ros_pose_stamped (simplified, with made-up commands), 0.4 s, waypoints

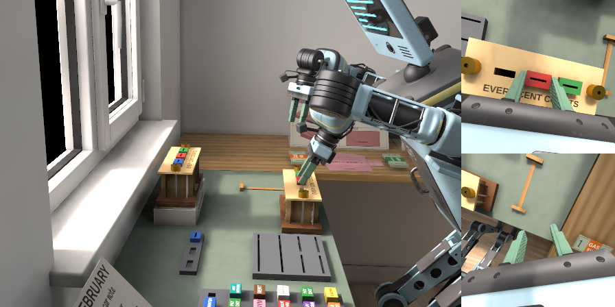R 425 -337 222, 17 12 -98, 57 -82 0, 44. L 427 -11 123, 46 -1 -89, -1 -100 0, 43. Base. Camera 572 1526 634, 4 -96 -28, -100 -5 2
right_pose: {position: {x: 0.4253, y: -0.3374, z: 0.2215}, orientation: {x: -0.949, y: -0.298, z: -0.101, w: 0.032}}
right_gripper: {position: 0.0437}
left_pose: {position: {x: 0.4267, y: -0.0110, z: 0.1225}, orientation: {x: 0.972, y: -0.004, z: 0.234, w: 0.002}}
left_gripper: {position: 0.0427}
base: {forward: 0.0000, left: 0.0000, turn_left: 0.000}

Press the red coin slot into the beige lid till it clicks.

right_pose: {position: {x: 0.4254, y: -0.3373, z: 0.2217}, orientation: {x: -0.949, y: -0.298, z: -0.101, w: 0.032}}
left_pose: {position: {x: 0.4266, y: -0.0111, z: 0.1136}, orientation: {x: 0.972, y: -0.004, z: 0.234, w: 0.002}}
left_gripper: {position: 0.0327}
base: {forward: -0.0001, left: 0.0001, turn_left: 0.000}
